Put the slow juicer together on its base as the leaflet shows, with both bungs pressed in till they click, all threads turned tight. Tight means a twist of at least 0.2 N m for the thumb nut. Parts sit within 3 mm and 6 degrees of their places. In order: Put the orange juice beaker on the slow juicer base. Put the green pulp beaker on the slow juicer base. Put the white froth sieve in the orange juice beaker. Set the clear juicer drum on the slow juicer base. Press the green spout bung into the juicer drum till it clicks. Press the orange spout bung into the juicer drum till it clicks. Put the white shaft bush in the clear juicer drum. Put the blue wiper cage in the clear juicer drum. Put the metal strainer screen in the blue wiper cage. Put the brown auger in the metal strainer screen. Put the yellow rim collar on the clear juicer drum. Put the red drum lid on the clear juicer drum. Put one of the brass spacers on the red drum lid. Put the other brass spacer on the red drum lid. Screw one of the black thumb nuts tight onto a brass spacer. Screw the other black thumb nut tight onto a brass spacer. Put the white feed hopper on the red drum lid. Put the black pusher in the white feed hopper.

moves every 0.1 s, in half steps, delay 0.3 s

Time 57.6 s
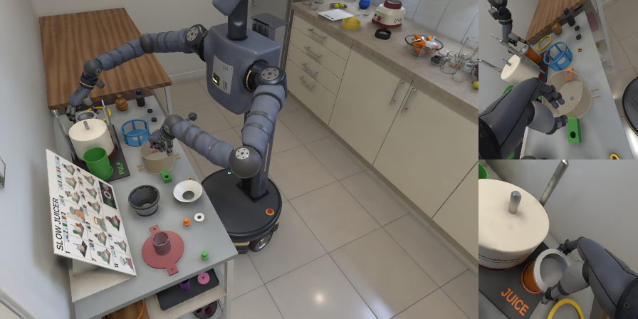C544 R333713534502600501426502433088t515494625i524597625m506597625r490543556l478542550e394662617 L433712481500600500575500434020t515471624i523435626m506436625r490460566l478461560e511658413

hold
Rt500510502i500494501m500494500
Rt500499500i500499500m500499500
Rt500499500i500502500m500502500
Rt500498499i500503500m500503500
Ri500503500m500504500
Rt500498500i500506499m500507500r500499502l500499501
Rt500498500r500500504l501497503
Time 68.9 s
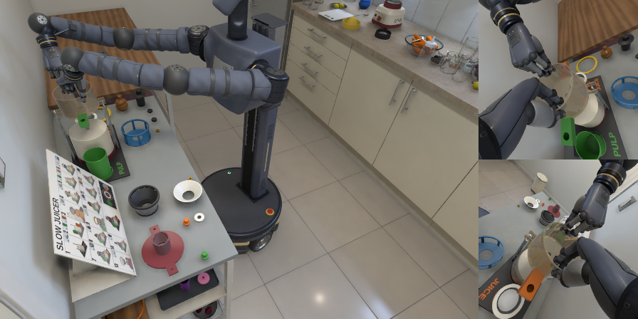C544 R340660517500600499556499417000t515542624i523554624m506554625r490543556l478542551e380641579 L362660492500600501574500432000t515459624i524447625m506447624r490457556l478459551e455625469

R503504501495500509500 L504506500495498509500
R502510499494500507500 L504510500496500506500
R502518499 L502518499
R501520502 L501520502
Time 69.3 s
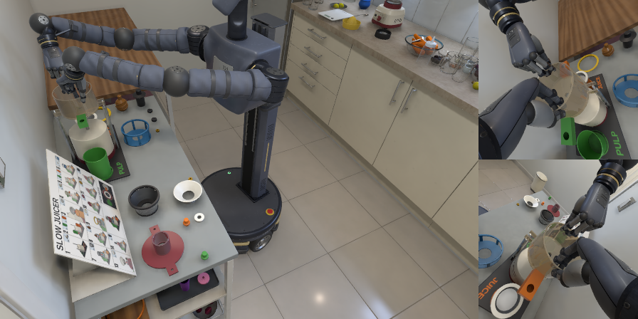C544 R340661517497600497556499417000t515542624i523554625m506554625r490543556l478542551e380643582 L361661492497600497574500433000t515459624i524448625m506447624r490457556l478459551e457625463

R500512500t507543472 L501512502
L502502499
L504498498501500502500
hold
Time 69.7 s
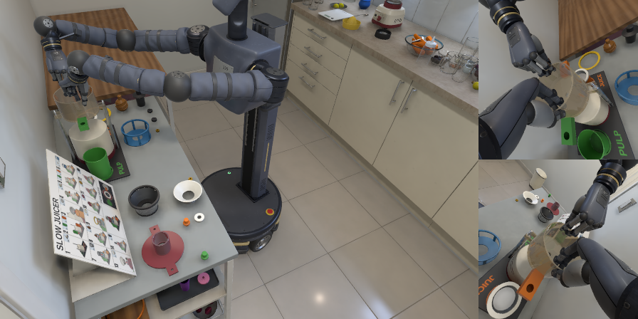C544 R340665517495600495556499417000t515542624i523554624m506554625r490543556l478542551e381646584 L361665492495600496574501433000t515459624i524448625m506447624r490457556l478459551e457627461

hold
R501520502 L501520502
R501542502 L501542502
R500552500 L503552501
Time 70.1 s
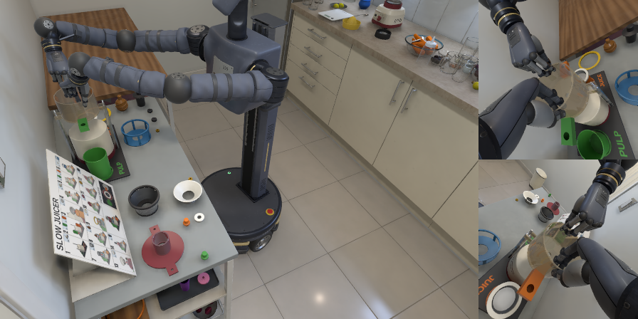C544 R340664517495600495556499417000t515542624i523554624m506554625r490543556l478542551e381645584 L362665491494600496574502433000t515459624i524448625m506447624r490457556l478459551e457627460

R499550498 L502550499
R502538499 L502540499
R503524501e502506510 L502524499e501506497
R503510501 L503510501
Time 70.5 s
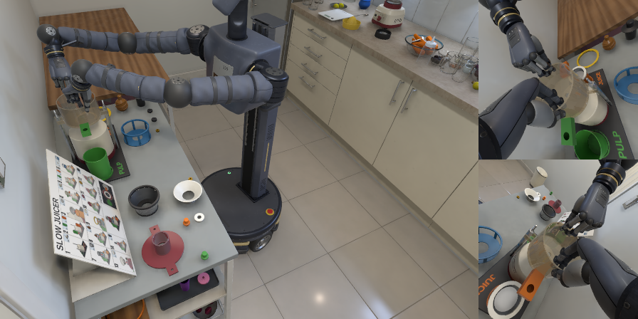C544 R339674517495600495556499417000t515542624i523553624m506554625r490543556l478542551e381651586 L362674492494600496574502433000t515459624i524447625m506447624r490457556l478459551e457633458

R503500501501500502500
hold
hold
hold
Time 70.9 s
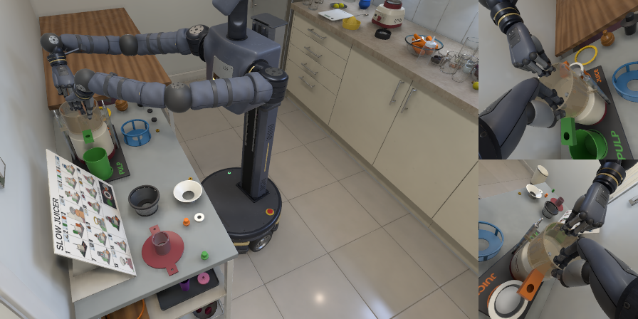C544 R340679517494600495556499417000t515542624i523553624m506554625r490543556l478542551e382652587 L362679492494600496574502433000t515459624i524448625m506447624r490457556l478459551e457634458

R500498500
L503496501
hold
Lt506456471i493525486m499518488
hold
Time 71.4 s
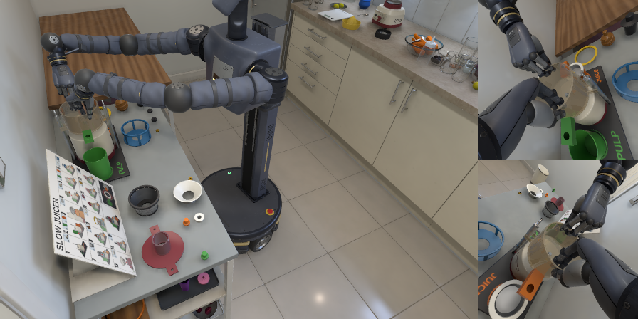C544 R340679517494600495556499417000t515542624i523553624m506554625r490543556l478542551e382651587 L362679492494600496574502433000t515459624i524447625m506447624r490457556l478459551e458634458

Rt506542472m499479486
hold
R502504499 L502504499
R502516499 L502516499
R501524502 L502524499
R500524500 L500524500
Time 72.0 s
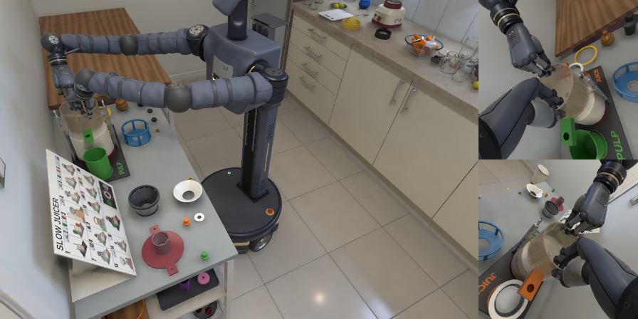C544 R340679517494600495556499417000t515542624i523553624m506554625r490543556l478542551e382652587 L362679492494600496574502433000t515459624i524448625m505447624r490457556l478459551e458634458

R500520500 L500520500498500501500
R502516499 L502516499
R503510501498500501500 L502508499
L502502499
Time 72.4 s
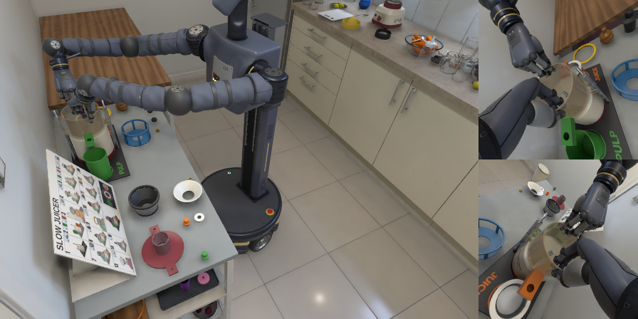C544 R340684517494600495556499417000t515542624i523554624m506554625r490543556l478542551e382654588 L362685492494600496574501433000t515459624i524448625m505447624r490457556l478459551e457637457

hold
hold
R499502498t502523489i498489495m499489494 L502502499t502475489i497513494m500510495
Rt500501500i500499500m500499500 Lt500501500i500501500m500501500
Rt500499500i500502500m500501500 Lt500502500i500499500m500499500
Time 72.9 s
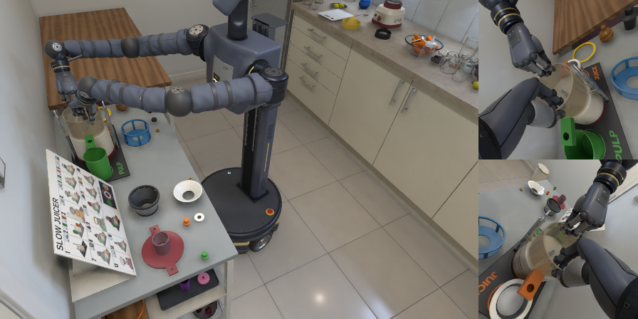C544 R340686517494600494556499417000t515542624i523554624m506554625r490543556l478542551e382655589 L362686492494600496574501433000t515459624i524447625m505447624r490457556l478459551e458637457

Rt500498500i500503500m501503500 Lt500502500i500497500m499497500
Rt500497499i500504500m500504500 Lt500503499i500497499m499496499
Rt500491499i500509500m500508500r500499502l500499501 Lt500508499i500492499m500492500r500501502l500501501
Rt500485500i500514501m500514500r500496503l500500503 Lt500515500i499485500m500484501r501503503l501503503
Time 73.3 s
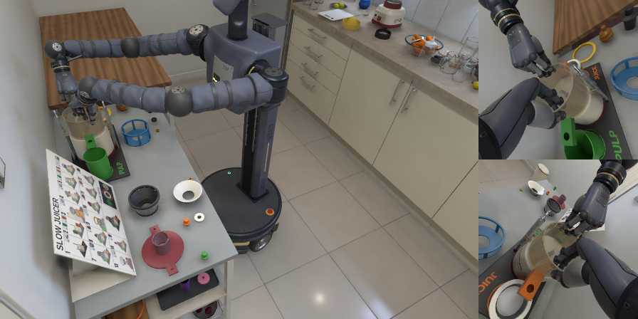C544 R340686517494600494556499417002t514539624i523556625m505556625r490543556l478542551e382655588 L362686492494600495574501433002t515462625i524445626m506445625r490457556l478459551e458637457

Ri501510500m501510500r500499505l500499503 Lt500512500i500487500m501488501r500502506l501502505
Ri501505500r500499503l501498506 Li500493501m501494501r500501504
Rt501498500r500501505 Lt500502500r500500503
Rr500499505 Lr500500502l500499503
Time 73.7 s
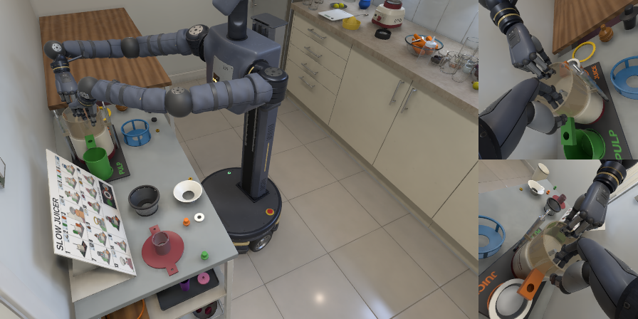C544 R340686517494600495556499417027t514526624i523568625m506568625r490540559l478541553e382655588 L362686492494600495574501433027t515474624i524432625m505431625r490460559l479461554e458638457

Rr500499505l500500502 Lr500500502
R502490499r500500502l500500502 L500490500r500500502l500500503
R502474499r500500501 L500472500i500500499r500500502
R504462498 L503460497r500500502
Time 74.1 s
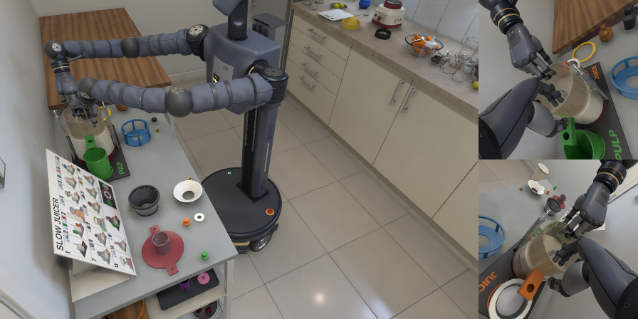C544 R340686517494600495556499417030t515524624i524569625m506569625r490540565l479539558e382655588 L362686492494600495574501433030t515476624i524431626m506431626r490459563l478460558e458637457

R510458494 L510456492r500500502
R525462477 L527464476
R546472455 L547474452e536474429
R565480438502502499500 L564484435502498499500
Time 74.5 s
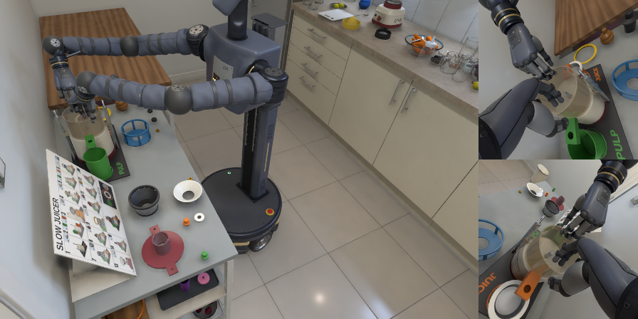C544 R341679516494600494556499417030t515524624i524569625m506569625r490540566l478539560e382652588 L363679491494600495574501433030t515476624i524431625m506431626r490460565l478461559e458634456

R575488430501504497500 L575492424502494499500
R580496426501506497500e500506485 L580500422502490499500
R580502426501510497500 L581504423502484499500
R581506428499512498500 L579506424501478497500e587482427
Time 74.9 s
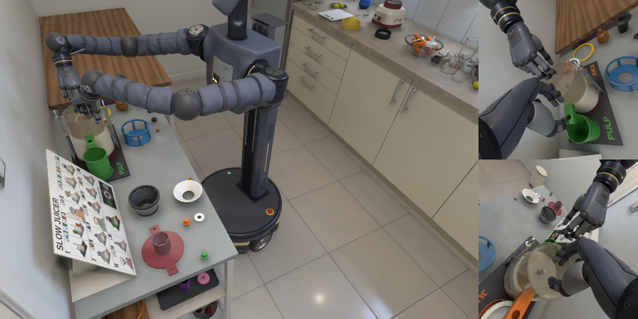C544 R353674504494600495555499416030t515524624i524569625m506569625r490540566l478539560e382653585 L376675478494600496576502435030t515476624i524431625m506431626r490460566l478461559e470630438

R581514428499514498500 L579510424501474497500e588484436
R579520429501514497500 L580514426502472499500e591488443
R579524429501514497500 L580518426502470499500e592490451
R578532431501514497500 L580524426501468497500e589500459
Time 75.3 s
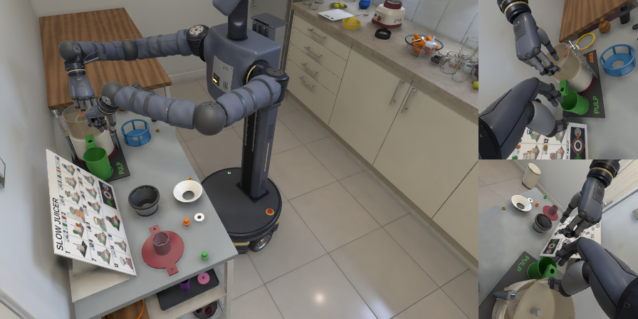C544 R371676489495600497547499412030t515524624i524569625m506569625r490540566l478539560e382655580 L393676462495600496585502447030t515476624i524431625m506431626r490460566l478461559e489627421

R576534432501516497500 L576528428501466497500e590504465
R577540434501516497500 L577534429502466499500e588506472
R575542435501514497500 L576538432502466499500
R575542435501514497500 L576542432502464499500
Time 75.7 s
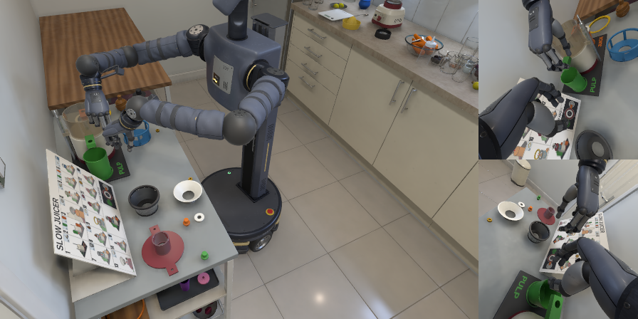C544 R388682473497600499537500407030t515524624i524569625m506569625r490540566l478539560e383659570 L411681446497600496595502470030t515476624i524431625m506431626r490460566l478461559e510627411

R575544435499514498500 L576546432501464497500
R573544435499512498500 L574546433501464497500
R573544435499510498500 L571546432502464499500e573518498
R575544435500508500500 L571544432502464499500e574516502
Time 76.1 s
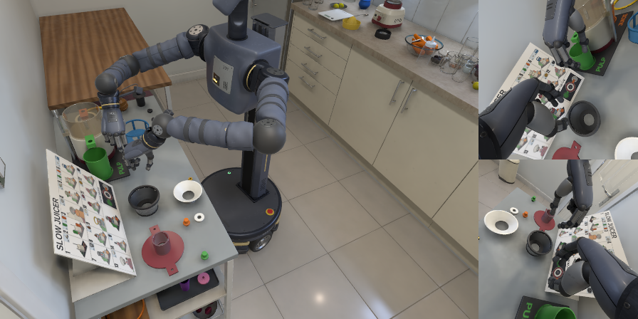C544 R405692459499600500527500404030t515524624i524569625m506569625r490540566l478539560e387664557 L428690430498600497600502496030t515476624i524431625m506431626r490460566l478461559e529631408

R577542434500506500500 L573544431502464499500e570520506
R575542435 L575546430500464500500e571522510
R575540435 L572544429500466500500
R575542436 L572542429501468497500
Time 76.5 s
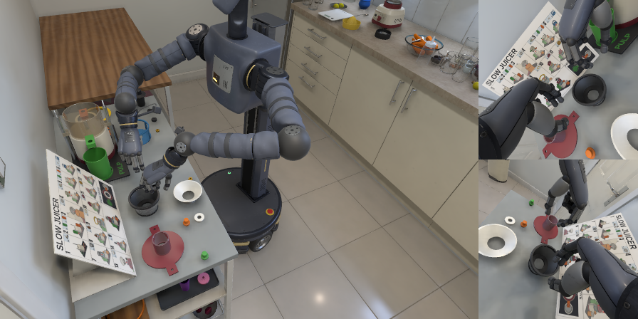C544 R422702445500600501521501402030t515524624i524569625m506569625r490540566l478539560e394669543 L444700415499600498597502524030t515476624i524431625m506431626r490460566l478461559e546635408

R575540435 L572542429501470497500
R575542435e553496435 L573544431502470499500
R577542434e550472432 L572544429500472500500
R573542435e551460434 L569544431500474500500
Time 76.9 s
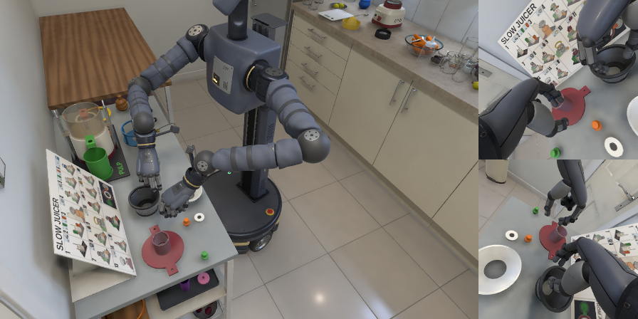C544 R438711430500600501520501402030t515524624i524569625m506569625r490540566l478539560e406673528 L460710400500600499588501547030t515476624i524431625m506431626r490460566l478461559e559639411

R566542440e559470439 L565546437502478499500
R552538453e561492453 L554542447500484500500
R536530468 L537534463500490500500
R519520483 L518522482
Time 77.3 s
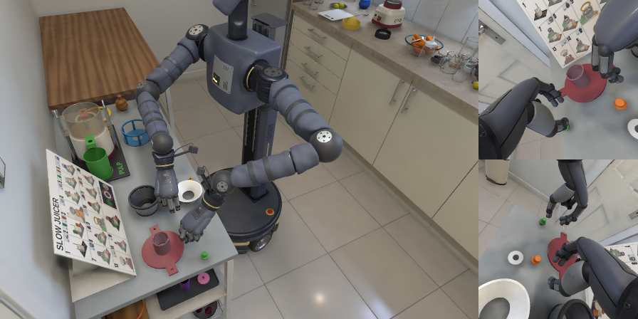C544 R455721416500600501520501402030t515524624i524569625m506569625r490540566l478539560e418666513 L476720385500600500577500563030t515476624i524431625m506431626r490460566l478461559e568641415

R505510496 L505508496
L500500500
R498500501
hold
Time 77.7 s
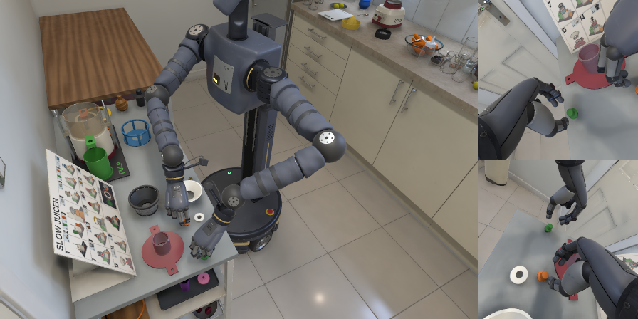C544 R460725411500600500520501402030t515524624i524569625m506569625r490540566l478539560e426667509 L481725380500600500574500567030t515476624i524431625m506431626r490460566l478461559e569642415

hold
hold
L496500502
hold
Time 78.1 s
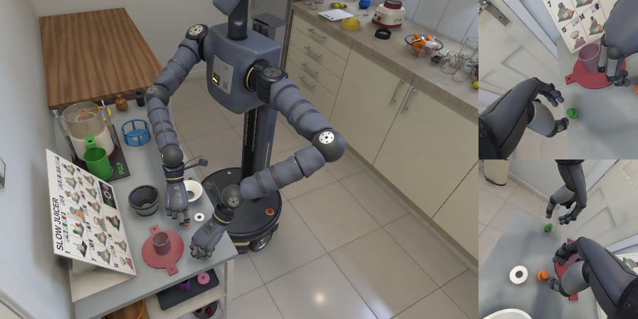C544 R460725411500600500520500402030t515524624i524569625m506569625r490540566l478539560e426668509 L481725380500600500574500567030t515476624i524431625m506431626r490460566l478461559e569642415

hold
hold
L500520504
L499542507
L498548505
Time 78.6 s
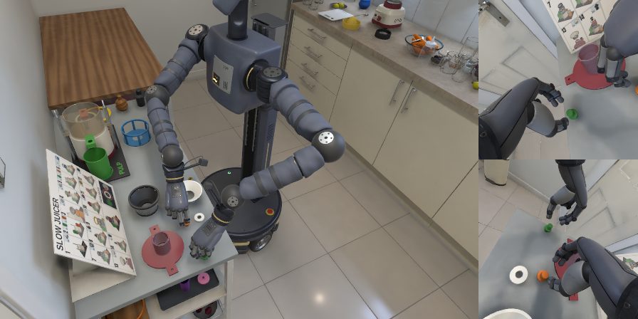C544 R460725411500600500520500402030t515524624i524569625m506569625r490540566l478539560e426668509 L481725380500600500575500567030t515476624i524431625m506431626r490460566l478461559e569642415

L498540501
L498522501
hold
hold
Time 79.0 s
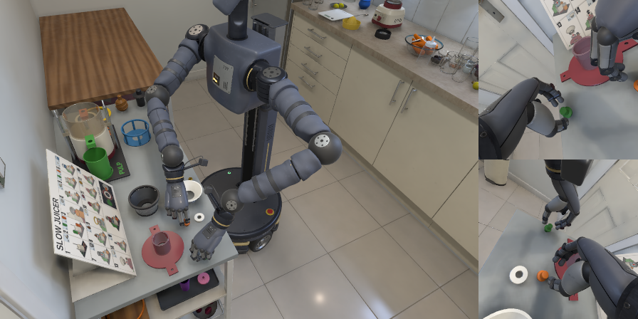C544 R460725411500600500520500402030t515524624i524569625m506569625r490540566l478539560e426668509 L480734381500600500575500567030t515476624i524431625m506431626r490460566l478461559e565644414

Lt500496500i500503500m500505499
L500500500i500504500m500505499
Lt500496500m500505500
Lt500496500i500504500m500504500
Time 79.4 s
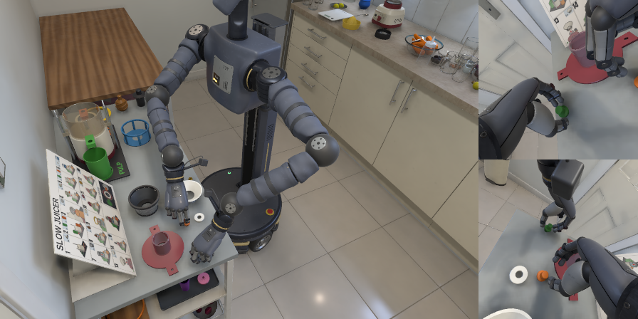C544 R460725412500600500520500402030t515524624i524569625m506569625r490540566l478539560e426668509 L480735381500600500575500567029t515476624i524431625m506432625r490460566l478461559e565645414

Li500504500m500504500
Lt500497500i500504500m500505500
Lt500497500i500504500m500504500
Lt500496500i500504500m500504500
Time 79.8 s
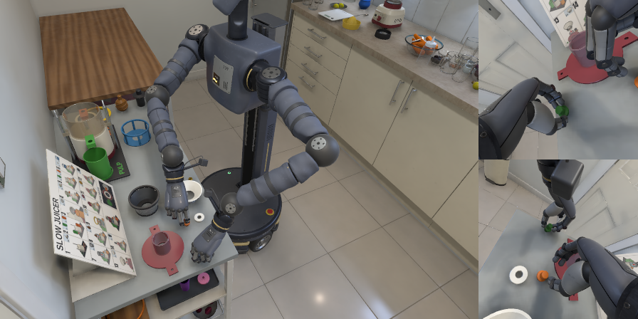C544 R460725412500600500520500402030t515524624i524569625m506569625r490540566l478539560e426668509 L480735381500600500575500567018t515470624i524437625m506438625r490460566l478461559e565645414

Li500504500m500505500
Lt500501500i500504500m500502500
L501500502500498500500i500504500m500500499
Li500505500m500499499
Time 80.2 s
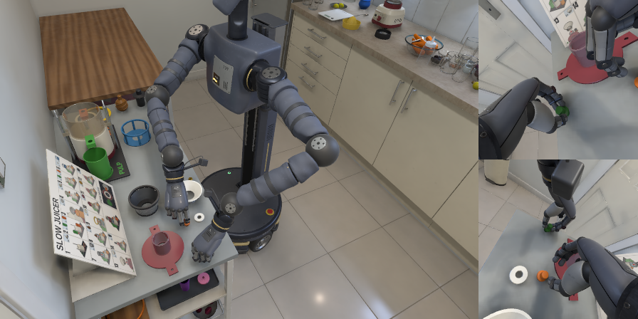C544 R460725412500600500520500402030t515524624i524569625m506569625r490540566l478539560e426668509 L480735381500600500575500567012t515468625i524441625m506442626r490460566l478461559e565645414

Li500503500
Lt500492498i499501499m500503499
Lt501487497i498502498m500506498r500500497l501500497
Lt501490498i499502499m500505499
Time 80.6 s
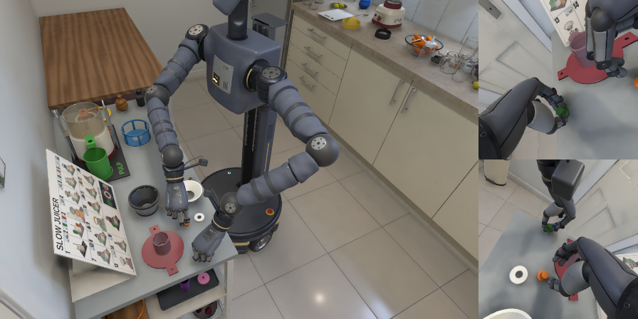C544 R460725411500600500520500402030t515524624i524569625m506569625r490540566l478539560e426668509 L480735381500600500574500567012t515471625i524445626m506441625r490460566l478461559e565645414

L500498500t501491498i499504499r500500497
L500486500t501490497i499506498m499506498r500500497l501500498
L498468501t501489497r500500497l501500498
L492446501l500500498
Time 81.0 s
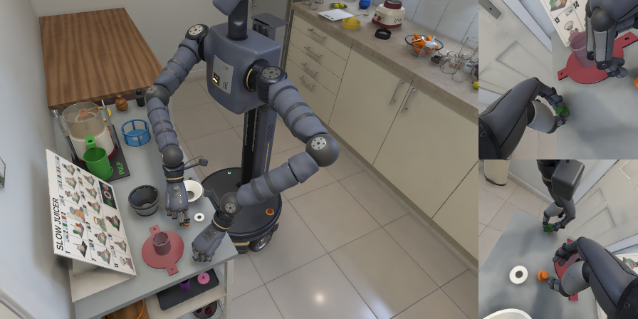C544 R460725412500600500520500402030t515524624i524569625m506569625r490540566l478539560e426668509 L480735381500600500574500567010t515468624i524443626m507442625r490460563l479461557e565645414

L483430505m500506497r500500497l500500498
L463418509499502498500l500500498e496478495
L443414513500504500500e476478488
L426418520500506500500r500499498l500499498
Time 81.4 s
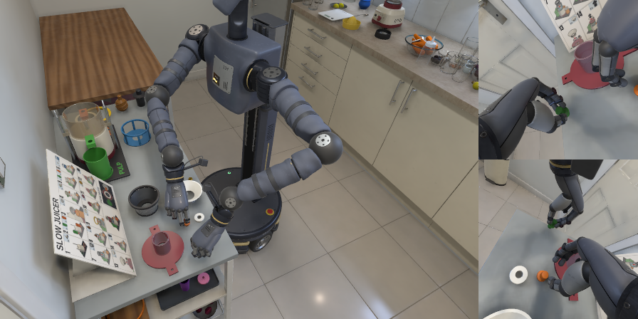C544 R460725411500600500520500402030t515524624i524569625m506569625r490540566l478539560e426668509 L478724381500600500574500567009t515468624i524444625m506443625r490460560l479461554e568642415

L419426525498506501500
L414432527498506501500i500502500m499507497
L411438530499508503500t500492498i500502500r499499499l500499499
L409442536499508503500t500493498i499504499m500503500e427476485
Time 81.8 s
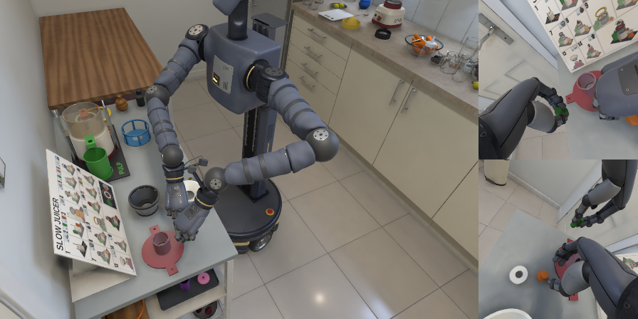C544 R460725411500600500520500402030t515524624i524569625m506569625r490540566l478539560e426668509 L464707385500600499576501565000t516462623i523448624m506446624r491459557l479460552e560638411

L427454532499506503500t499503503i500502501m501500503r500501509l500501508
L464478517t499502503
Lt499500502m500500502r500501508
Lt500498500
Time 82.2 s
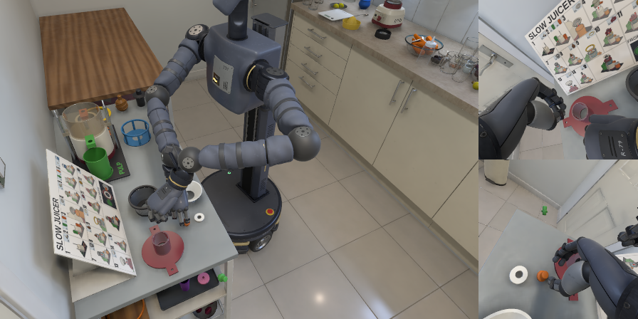C544 R460725412500600500520500402030t515524624i524569625m506569625r490540566l478539560e426668509 L445694392498600498580503560000t516458623i523448625m506449624r490459558l478460553e546634408

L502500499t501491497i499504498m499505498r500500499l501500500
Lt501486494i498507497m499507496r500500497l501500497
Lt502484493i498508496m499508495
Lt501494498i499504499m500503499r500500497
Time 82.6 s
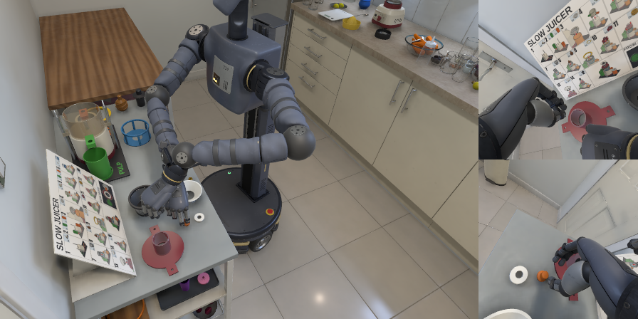C544 R460725411500600500520500402030t515524624i524569625m506569625r490540566l478539560e426668509 L444694392498600498580503560000t515459625i523449625m506449626r490460566l479461559e545634408

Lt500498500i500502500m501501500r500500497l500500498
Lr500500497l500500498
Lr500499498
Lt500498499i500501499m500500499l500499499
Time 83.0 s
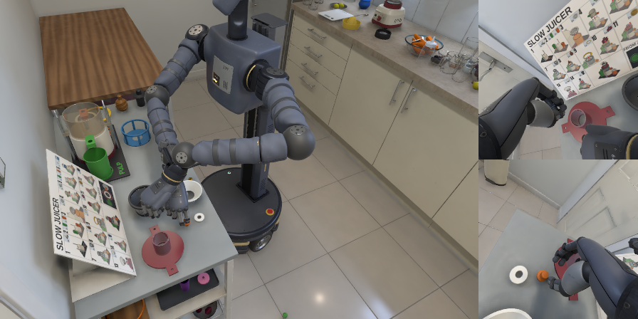C544 R460725411500600500520500402030t515524624i524569625m506569625r490540566l478539560e426668509 L444694392498600498580503560000t515458624i523449626m506450625r490460562l479460556e545634408

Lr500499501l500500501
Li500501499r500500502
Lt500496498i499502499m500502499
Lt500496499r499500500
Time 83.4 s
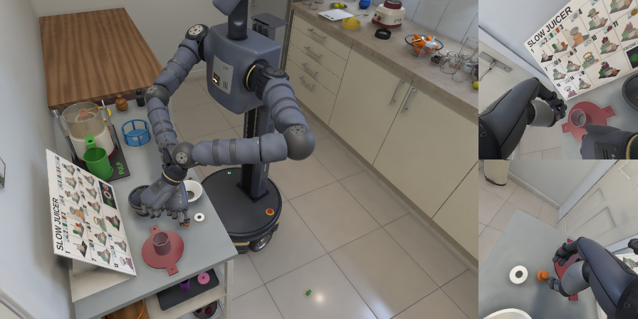C544 R460725412500600500520500402030t515524624i524569625m506569625r490540566l478539560e426668509 L444694392498600498580503560000t515459624i524450625m506450625r490459560l479460555e545634408

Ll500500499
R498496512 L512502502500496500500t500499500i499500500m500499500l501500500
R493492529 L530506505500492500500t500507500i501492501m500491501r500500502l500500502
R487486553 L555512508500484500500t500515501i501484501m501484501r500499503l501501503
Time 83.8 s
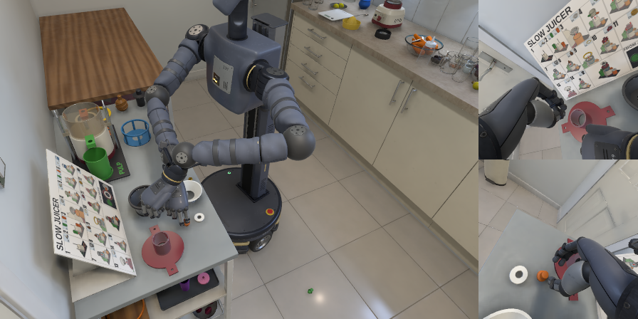C544 R460725412500600500520500402030t515524624i524569625m506569625r490540566l478539560e426668509 L444694392498600498580503560000t515458624i524449625m506450625r490460561l478460556e545634408

R484478576500498500500 L577516509500474500500t500517500i501484500m500483500r500499503
R481474590500496500500 L591518510502468499500t500512500i500488499r500500502l500500502
R478472598500496500500e424494568 L593518511502466499500r500500502
R478472600502494499500e428488573 L591518510500464500500l500500501
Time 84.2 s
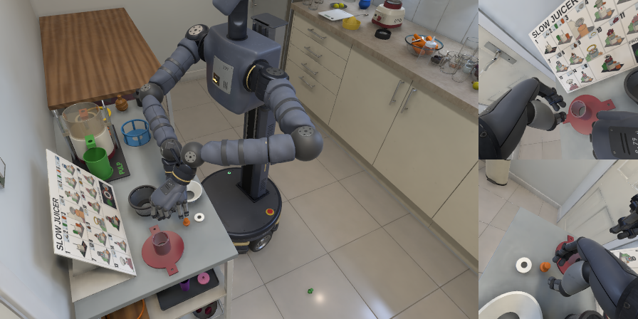C544 R457722422500600500521500402030t515524624i524569625m506569625r490540566l478539560e415668517 L455697393498600498572503570019t515470625i524436626m507436626r490459564l479461558e554635410

R478474600502494499500 L586518510500464500500r500501501
R478472598502494499500 L580518510501464497500
R476472599502494499500 L577518509501462497500
R476472599502492499500 L575518508502462499500
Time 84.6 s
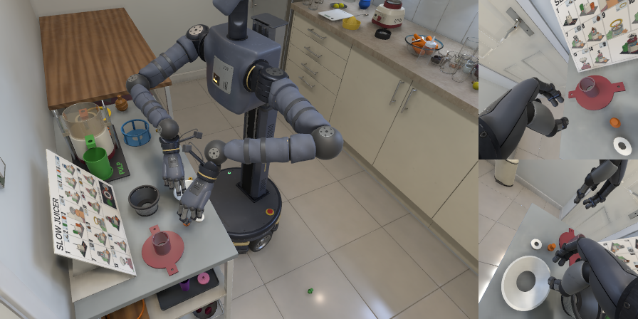C544 R452716443499600499524499403030t515524624i524569625m506569625r490540566l478539560e399667533 L475700396498600498551503586030t515475624i524431625m507431625r490459566l478461560e569638415

R478472600502492499500 L573518509502464499500
R478472600502494499500e462474587 L573518509499464498500
R478474600502494499500 L572516507499464498500
R479474595 L570516508502464499500
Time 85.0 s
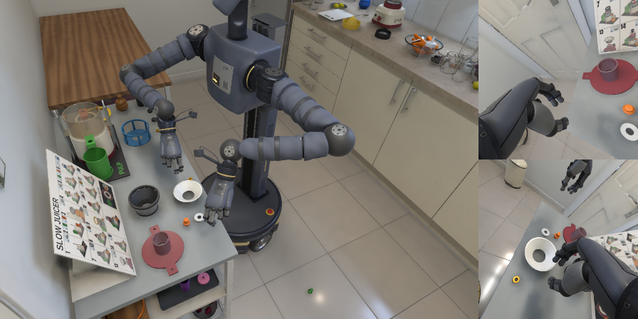C544 R447710465499600499529499404030t515524624i524569625m506569625r490540566l478539560e389665551 L492704398499600499524502597030t515476624i524431625m506431625r490460566l478461560e578640420

R478474589502496499500 L568518509502464499500
R482478572 L571518510502464499500
R489486552 L573518509500464500500e531504528
R495492530 L572518507500462500500e532506530
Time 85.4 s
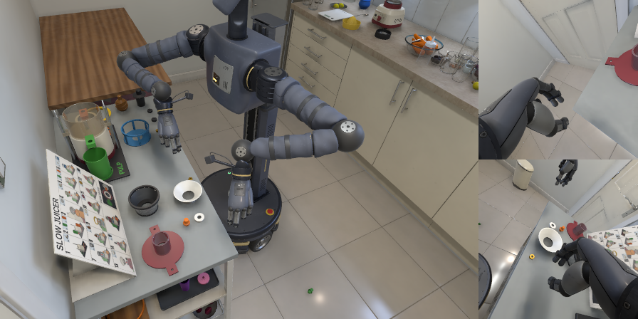C544 R442705486500600499532500405030t515524624i524569625m506569625r490540566l478539560e383659571 L507708400499600499497501600030t515476624i524431625m506431625r490460566l478461560e586640426

Re500498511 L572518507502462499500e530506531
L572516507502464499500
L575518508500464500500
R498502501 L580520510501464497500
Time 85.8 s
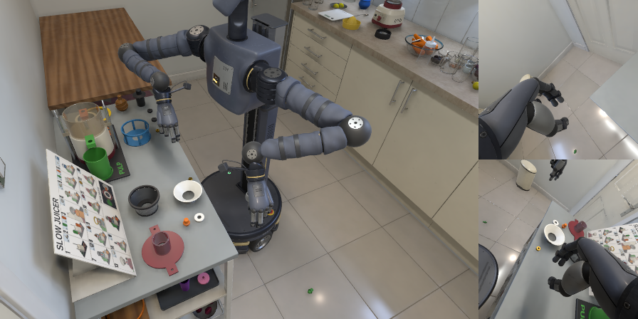C544 R441702493500600500533500405030t515524624i524569625m506569625r490540566l478539560e382658579 L524712402499600499469501595030t515476624i524431625m506431625r490460566l478461560e593640433

R498500501 L580518510501464497500
L584520509500464500500
L590520508500462500500e535500555
L593520509502464499500
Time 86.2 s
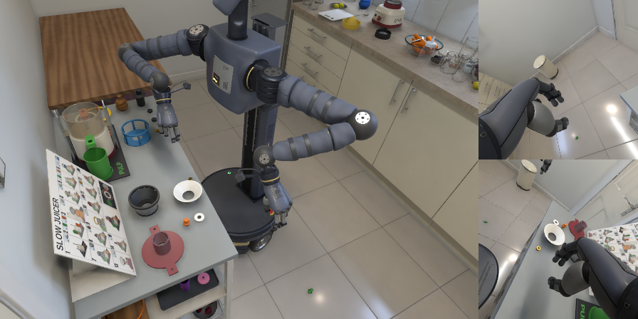C544 R440703493500600500533500406030t515524624i524569625m506569625r490540566l478539560e382658579 L541716404500600499444501583030t515476624i524431625m506431625r490460566l478461560e600640441

L591520510502468499500
L577518509500476500500
L555512508500484500500
L529506503500492500500
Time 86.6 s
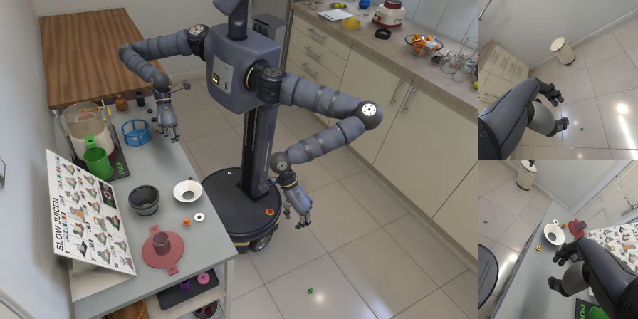C544 R441703493500600500533500405030t515524624i524569625m506569625r490540566l478539560e382658579 L561721406500600500424500565030t515476624i524431625m506431625r490460566l478461560e608639453

L509502501
hold
L500500500
hold
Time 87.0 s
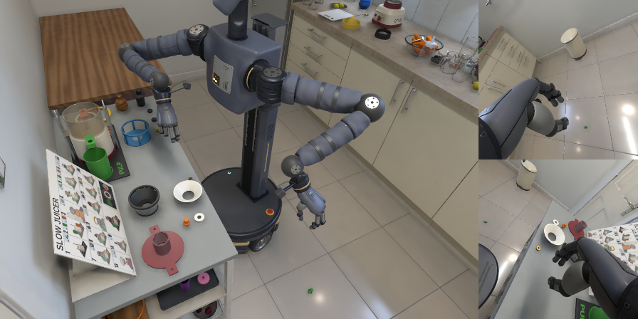C544 R440703493500600500533500405030t515524624i524569625m506569625r490540566l478539560e382658579 L568723407499600500419500559030t515476624i524431625m506431625r490460566l478461560e610638458

Lt500501500i500498501m500501500
Lt500510502i498488503m499510494
Lt499523502i496475502m499522477
Lt500531499i495470498m499522462
Lt500527497i494476496m502513461
Li495487496m502505476
